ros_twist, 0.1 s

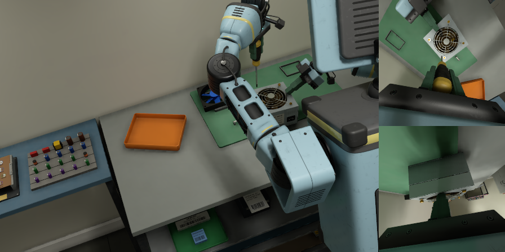R 553 21 113, 3 80 -60, -100 3 0, 0. L 608 126 285, 0 -1 -100, -58 81 -1, 31. Base. Camera -572 575 1235, 69 -10 -71, -26 -96 -13

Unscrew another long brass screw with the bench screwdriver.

right_twist: {linear: {x: 0.000, y: 0.000, z: 0.000}, angular: {x: 0.00, y: 0.00, z: 0.00}}
right_gripper: {position: 0.000}
left_twist: {linear: {x: -0.005, y: 0.054, z: 0.002}, angular: {x: -0.02, y: -0.05, z: -2.07}}
left_gripper: {position: 0.000}
cmd_vel: {linear: {x: 0.000, y: 0.000}, angular: {z: 0.00}}
